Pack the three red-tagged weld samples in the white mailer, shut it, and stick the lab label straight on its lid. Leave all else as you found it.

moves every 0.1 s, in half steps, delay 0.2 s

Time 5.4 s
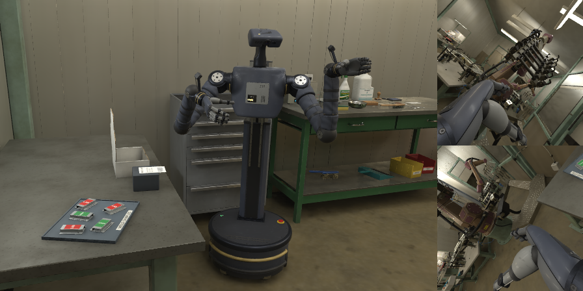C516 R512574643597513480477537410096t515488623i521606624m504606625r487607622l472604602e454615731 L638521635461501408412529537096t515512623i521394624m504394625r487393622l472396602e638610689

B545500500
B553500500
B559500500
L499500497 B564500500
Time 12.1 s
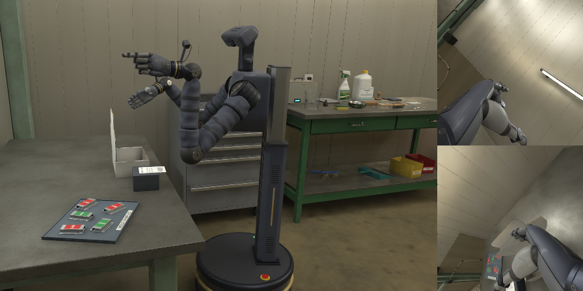C516 R404574710500513401407537505096t515488623i521606624m504606625r487607622l472604602e480615784 L422521585402501520519529594072t515512623i515395624m506456576r490461570l479462562e475609596

Ri496500500m500456485r500458494l502476507
Ri495500500m502445462r502437467l506446496 Lr500500498
Rm502460457r503450448l507439468
Ri498500500m502483469l505462455
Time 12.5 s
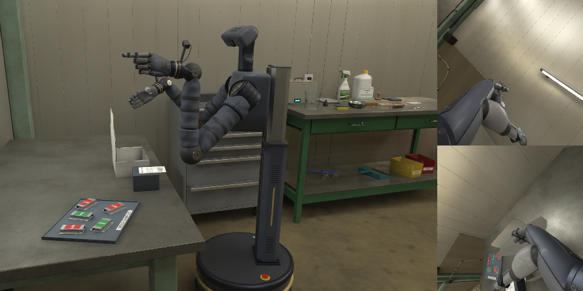C516 R404574710500513401407537505085t515488623i518605624m504572617r487576620l473589608e480615784 L422521585402501520519529594072t515512623i515395624m506456574r490460566l479461560e475609596

Rl501489465
Rm500499494l500500486
Rm500500496r500501495l501500495
Rl501501497
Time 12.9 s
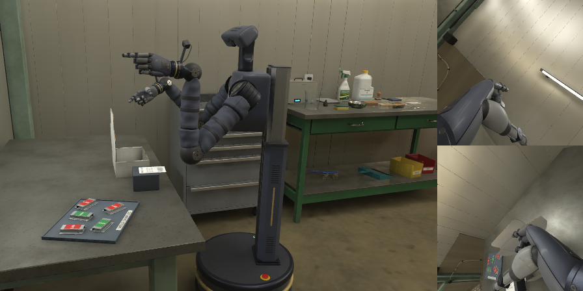C516 R404574710500513401407537505072t515488623i515605624m506544578r490539571l478538564e480615784 L422521585402501520519529594072t515512623i515395624m506456574r490460566l479461560e475609596

Rl500501497
Rl500501499
hold
hold
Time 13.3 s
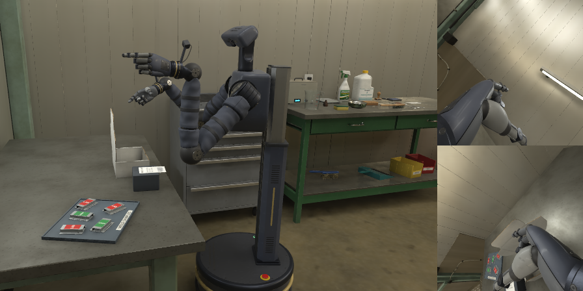C516 R404574710500513401407537505072t515488623i515606624m506544575r490540566l479539560e480615784 L422521585402501520519529594072t515512623i515395624m506456574r490460566l479461560e475609596

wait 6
R504488520505500503500t500503501i500497501 L494516495500502496500t500497501i500508502
R507472544512500508500t500511501i500489501 L487536487498502490500t500495502i500509502
R511458566518500513500t500511501i500489501 L477560479496504485500
R511456580523500516500t500513500i500487500 L469580473496506478500t500495501
R498474584528498516500t500511500i500487500 L463592468495508475500t500495501i500504501
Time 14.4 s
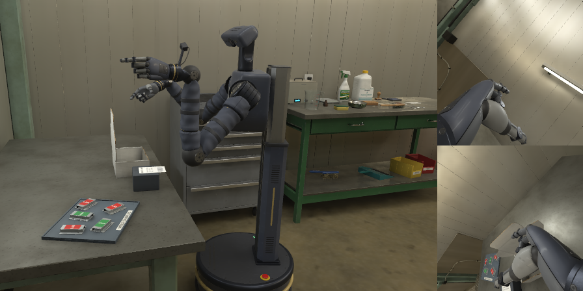C516 R406569718499521402405531508057t515497625i515595625m506544575r490540566l479539560e480610790 L419529583403508521523528593063t515508624i515403626m506456574r490460566l479461560e479613596

R481498582528498516500i500498500 L462596465495508475500t500484503i500515502m500500497r500499498l500500498
R460530570523500516500t500512500i500489500m500500499r500500499l500500499 L462600465496506473500t500498500i500502500m500501500r500499500l500500499
R448554554520500514500t500503500i500496500r500499500 L463600468496506473500t500489501i500510500m500500498r500500498l500500498e547520486
R442570540517500511500t500509500i500489500r500500499 L469600469496508473500t500481500i501518499m500500497r500500497l501500497
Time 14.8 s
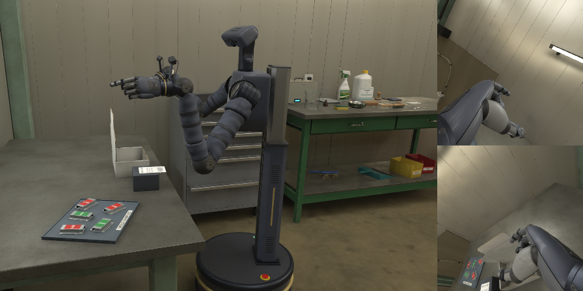C516 R400571737495541409402516512037t515511625i515582625m506544574r490540566l479539559e482603798 L410553575408529527534526590049t515498626i515411627m506457573r490459565l478461559e490621595

R442574531515500510500t500499500i500501500r500500501 L475602469497508471500t500504499i500495499m500500501r500500501l501500501
R443578525513500509500t500499500m500500501l500500501 L483604471495508470500t500513498i500484499l500500502
R441578524513502509500 L491606473494508472500l500500502
R441578524513502509500 L499606475494506472500i500493499l500500501
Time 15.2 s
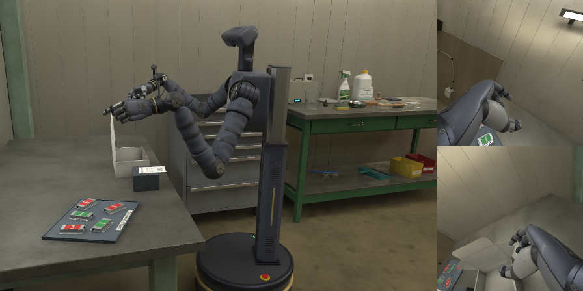C516 R387587744493550414401507512035t515512625i515581625m506544574r490540567l479539560e482606797 L405576568418549531545520587053t515499625i515407626m506457574r490460566l479461559e499624592

R444574521512502508500r500500499 L506606479495506470500t500502499
R453564519510502507500 L513606482495508470500
R463548515509500505500 L522606484495508470500
R480526508505500503500 L525606486497508471500
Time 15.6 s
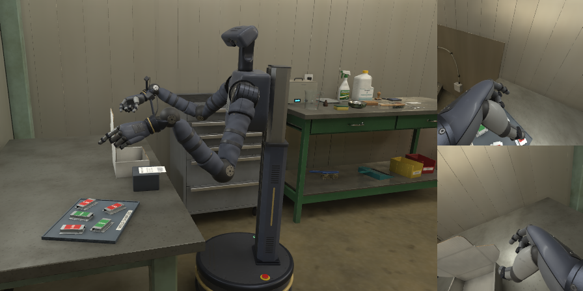C516 R377601748490556418401501513036t515512625i515582625m506544575r490540566l479539560e479608792 L407597564430564533552514584058t515503624i515404626m506457574r490460566l479461560e509626590

L526604488496508473500
R500500500 L524606492495508475500
L518606496495506475500
L505602503496504480500
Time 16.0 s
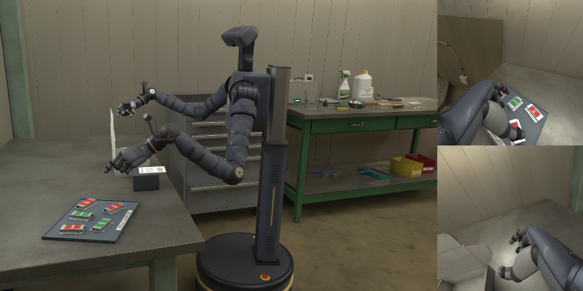C516 R374605749489557419401500513036t515512625i515582625m506544575r490540566l479539560e478608791 L413621562447578534559505580058t515503624i515403626m506457574r490460566l479461560e518628590

L495594511496504485500
L485574517
L480550517
L486526511
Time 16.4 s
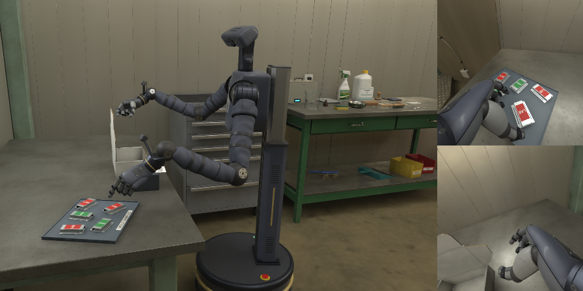C516 R374605749489557419401500513036t515512625i515582625m506544575r490540566l479539560e478608791 L412642564457584534562500578058t515503624i515403626m506457574r490460566l479461560e520630593

hold
L500500500
hold
L497502501
L483522503500498500500
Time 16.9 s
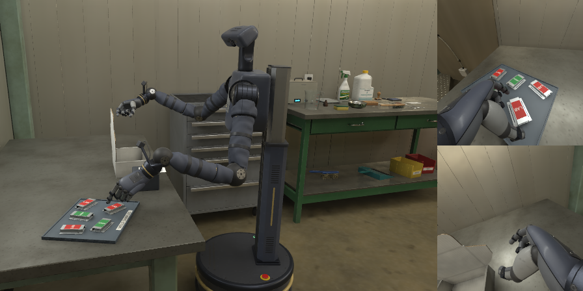C516 R374605749489557419401500513036t515512625i515582625m506544575r490540566l479539560e478608791 L411645565457584534562500579058t515503624i515403626m506457574r490460566l479461560e519631594

L470542505
L472550506500498500500
L484544505
L494524504500498500500
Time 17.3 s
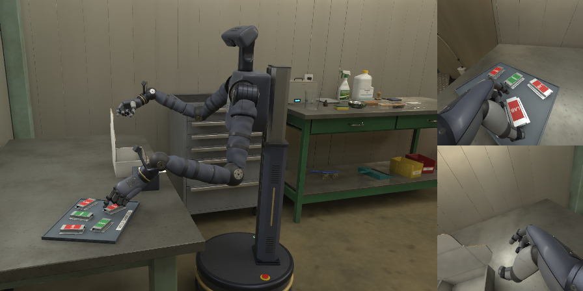C516 R374605749489557419401500513036t515512625i515582625m506544575r490540566l479539560e478608791 L406652566457584533561500579058t515503624i515403626m506457574r490460566l479461560e516632597

L499508502
hold
hold
Lt500490500i500508500
